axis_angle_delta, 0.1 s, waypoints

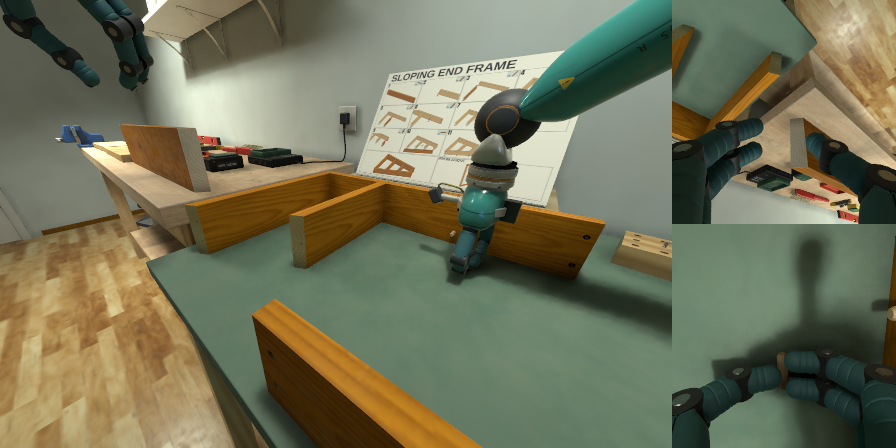R 523 -224 0, 0 0 -100, 72 -69 0, 2, tips 0 -11 129, 12 9 130, -12 9 130. L 520 274 288, 45 1 -89, -1 100 1, 36, tips 0 27 145, 12 -25 146, -12 -26 147. Base. Head 0 25. Camera 198 0 235, 91 0 -42, 0 -100 0

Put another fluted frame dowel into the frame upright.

right position: 0.0 0.0 0.3; rotation: -0.01 0.01 1.00 0.5; gripper: 0.0; thumb: 0.0 0.3 -0.1; index: 0.0 -0.3 -0.1; middle: 0.0 -0.2 -0.1
left position: 0.0 0.0 0.0; rotation: -0.54 0.82 -0.19 0.3; gripper: 3.7; thumb: 0.0 0.0 0.0; index: 0.0 0.0 0.0; middle: 0.0 0.0 0.0
base: 0.0 0.0 0.0
head: -0.1 -0.3
